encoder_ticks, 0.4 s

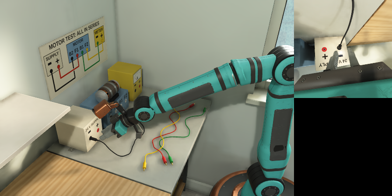R joints -19 1 115 -7 13 7, 767 232 97, 75 23 -62, -29 96 -1, 30. Camera 270 1042 854, 29 -80 -52, -94 -34 0
1836,2055,3356,1970,2192,2131,30

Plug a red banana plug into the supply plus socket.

1872,2032,3380,2470,2237,1543,30
